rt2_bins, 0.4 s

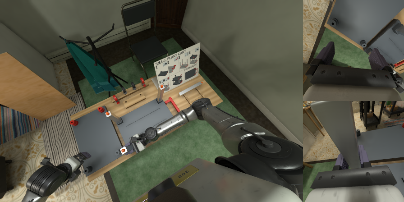R 240 121 189, -2 99 -17, 100 2 0, 30. L 287 339 265, 8 -2 -100, 47 -88 6, 94. Base. Head -29 69. Camera 209 -27 870, 32 -17 -93, -48 -88 0

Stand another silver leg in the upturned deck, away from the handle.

0 128 128 121 128 128 128 255 128 128 128 128 128 128 0 128 128 128 128 128
